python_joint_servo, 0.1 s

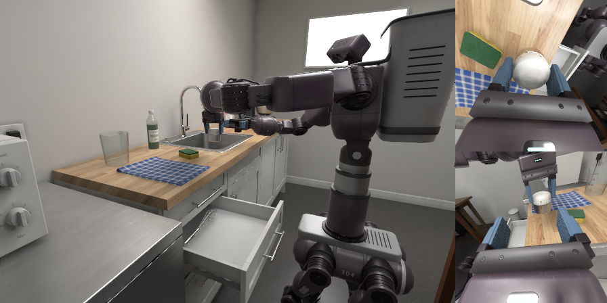R joints 43 32 -34 81 -40 53 -86, 633 -35 447, 0 99 11, 100 0 0, 86. L joints 76 49 -66 86 90 -78 -29, 662 128 435, 4 -23 -97, -99 -15 -1, 61. Torso joints 267. Camera 111 1136 643, 41 -87 -26, -90 -43 1
right.servo_j([0.759, 0.557, -0.598, 1.422, -0.705, 0.932, -1.493])
right.gripper.move(0.086)
left.servo_j([1.333, 0.848, -1.151, 1.509, 1.574, -1.354, -0.513])
left.gripper.move(0.061)
torso.move(0.267)

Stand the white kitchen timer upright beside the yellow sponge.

right.servo_j([0.746, 0.582, -0.584, 1.444, -0.696, 0.946, -1.486])
left.servo_j([1.282, 0.844, -1.165, 1.481, 1.537, -1.315, -0.555])
left.gripper.move(0.054)
